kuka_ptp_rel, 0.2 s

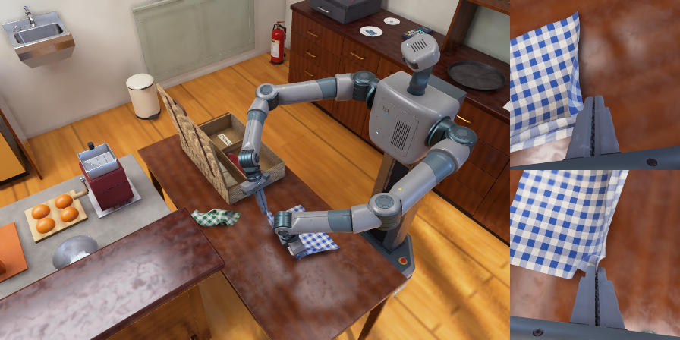R joints 84 37 -100 83 107 -60 126, 679 -155 98, -2 42 -91, 100 4 0, 2. L joints 84 9 -99 50 -80 96 -154, 686 103 97, -33 8 -94, 26 97 0, 1. Torso joints 787. Base. Camera 1289 669 1403, -39 -58 -71, -82 57 -1

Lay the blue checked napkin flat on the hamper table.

R: PTP_REL {A1 -0.08, A2 -0.40, A3 -0.04, A4 -0.66, A5 0.16, A6 -0.35, A7 -0.22}
R: GRIP(0.5)
L: PTP_REL {A1 -0.10, A2 -0.07, A3 -0.03, A4 -0.27, A5 -0.11, A6 -0.24, A7 0.02}
L: GRIP(0.0)
